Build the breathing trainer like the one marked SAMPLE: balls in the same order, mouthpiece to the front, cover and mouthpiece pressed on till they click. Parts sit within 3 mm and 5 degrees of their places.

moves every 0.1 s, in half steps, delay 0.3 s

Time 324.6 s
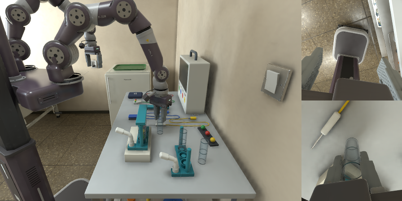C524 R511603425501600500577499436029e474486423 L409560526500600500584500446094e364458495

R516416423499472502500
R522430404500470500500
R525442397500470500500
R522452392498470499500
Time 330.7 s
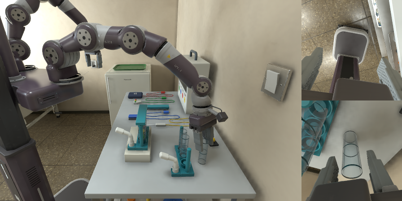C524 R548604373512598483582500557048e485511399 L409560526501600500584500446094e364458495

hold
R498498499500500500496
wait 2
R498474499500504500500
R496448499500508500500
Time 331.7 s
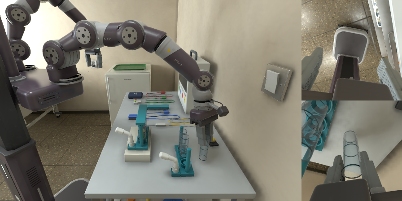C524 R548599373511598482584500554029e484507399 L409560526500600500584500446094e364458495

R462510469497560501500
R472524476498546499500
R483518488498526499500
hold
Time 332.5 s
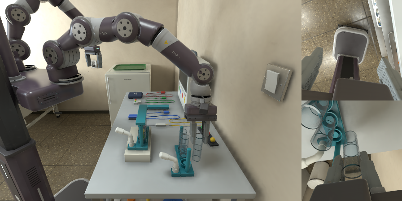C524 R539593365500598479600500498029e482502396 L409560526501600500584500446094e364458495

R475500500
R453504504
R451506503
R462508500
R479512500
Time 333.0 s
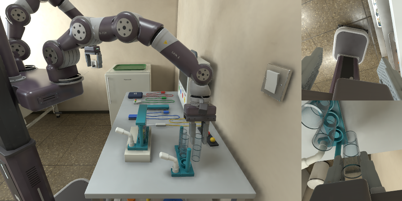C524 R537593365500598479600500499029e481501396 L409560526500600500584500446094e364458495

R494514500
R498514499
R497514501
R496516501
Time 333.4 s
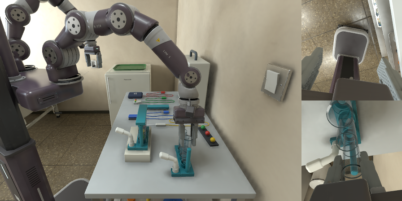C524 R530595366500598479600499499029e478496396 L409560526501600500584500446094e364458495

R497514501
R498508499
hold
hold
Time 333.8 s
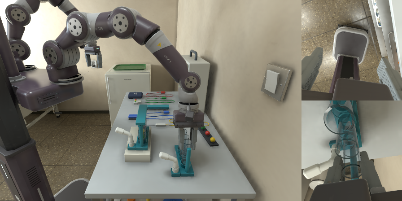C524 R530599366500598479600500499029e479499395 L409560526501600500584500446094e364458495

R498500499500500500511
hold
hold
hold
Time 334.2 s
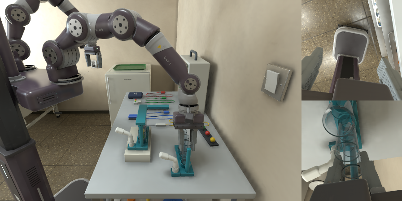C524 R530600366500598479600500499029e479500395 L409560526501600500584500446094e364458495

R496478501500502500500
R497446501501504498500
R506420508505518491500
R516410522511542480500
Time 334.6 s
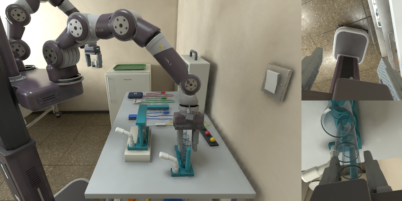C524 R530601366500598479600500499040e479500395 L409560526500600500584500446094e364458495

R538434546515558471500
R562484576520564471500
R577524594522564471500
R580542599523562474500
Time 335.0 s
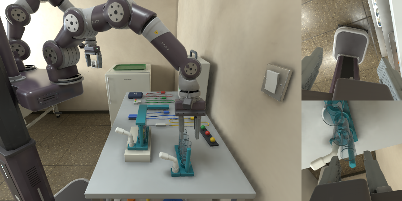C524 R532586368504598482598492483040e475490397 L409560526500600500584500446094e364458495

R579544601526560477500
R578542598528558478500
R576544596530558478500
R573550595532560479500
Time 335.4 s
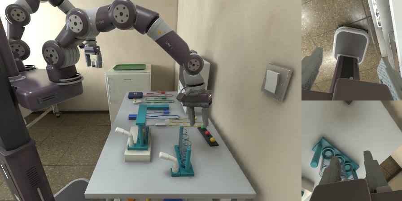C524 R547588387519598492576480438040e479494404 L409560526501600500584500446094e364458495

R559558578531554481500
R535566547526544483500
R517554520518528489500
R504524508510512495500
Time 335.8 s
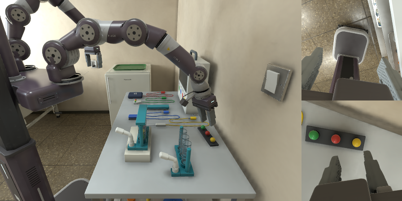C524 R564598408532595502539488409040e486508412 L409560526501600500584500446094e364458495

hold
R496496499501500498500
R496498499
hold
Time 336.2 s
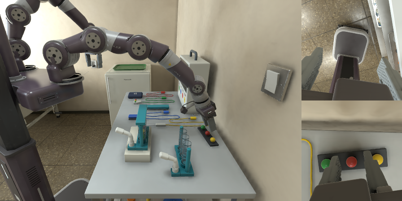C524 R569609415539592507517500401040e488519414 L409560526501600500584500446094e364458494

R499512502
R500532506
R500540506
R499532504
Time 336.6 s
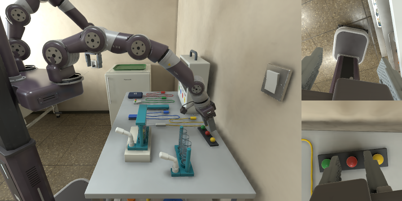C524 R569609415540591507517500401040e488518414 L409560526501600500584500446094e364458495

R498516499
R496502499
hold
hold
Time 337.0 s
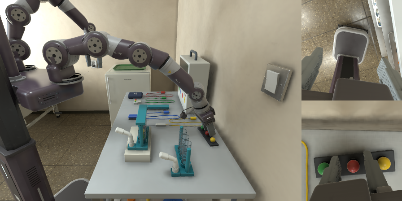C524 R570617416540592507517500401040e489526414 L409560526501600500584500446094e364458495

R498498499501500498478
hold
hold
hold
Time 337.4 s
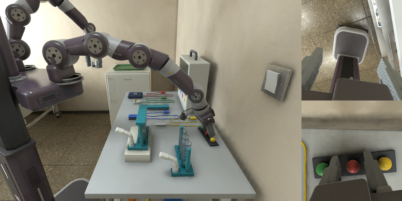C524 R569618416540591507517500401040e488527414 L409560526501600500584500446094e364458495

hold
R496498499500500500497
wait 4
R496496501
hold
hold
hold
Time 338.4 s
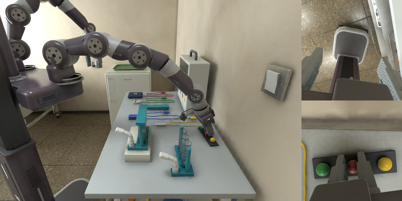C524 R570618415540591507517500401021e488527414 L409560526501600500584500446094e364458495

R496470499499500502500
R494440498499500504500
R483416488499500510500
R466408476496500518500
